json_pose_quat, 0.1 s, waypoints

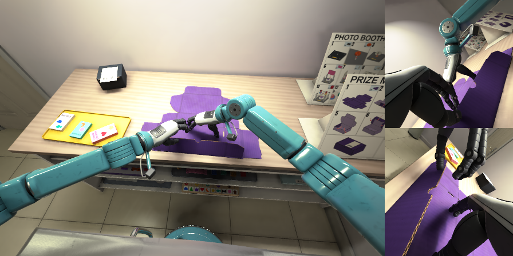R 531 -10 14, 10 0 -99, 26 97 3, 96, tips 15 -14 122, 22 106 124, 5 106 125. L 461 74 75, 40 -35 -85, -64 56 -53, 34, tips 14 -24 124, 21 -74 125, 4 -74 126. Base. Head 5 54. Camera 150 5 564, 58 5 -81, 8 -100 0
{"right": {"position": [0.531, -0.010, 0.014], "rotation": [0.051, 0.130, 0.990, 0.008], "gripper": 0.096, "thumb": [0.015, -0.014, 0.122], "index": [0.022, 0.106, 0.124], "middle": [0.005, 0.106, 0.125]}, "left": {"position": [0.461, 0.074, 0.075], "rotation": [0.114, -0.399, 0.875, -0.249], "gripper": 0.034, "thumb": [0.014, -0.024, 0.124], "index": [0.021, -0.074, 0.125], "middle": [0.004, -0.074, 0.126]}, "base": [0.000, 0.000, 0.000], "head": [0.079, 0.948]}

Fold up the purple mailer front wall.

{"right": {"position": [0.528, -0.013, -0.003], "rotation": [0.044, 0.126, 0.991, 0.006], "gripper": 0.089, "thumb": [0.015, 0.008, 0.127], "index": [0.021, 0.106, 0.124], "middle": [0.006, 0.094, 0.127]}, "left": {"position": [0.428, 0.090, 0.096], "rotation": [0.094, -0.444, 0.871, -0.188], "gripper": 0.043, "thumb": [0.012, -0.017, 0.124], "index": [0.021, -0.075, 0.125], "middle": [0.004, -0.075, 0.126]}, "base": [0.000, 0.001, 0.000], "head": [0.066, 0.953]}
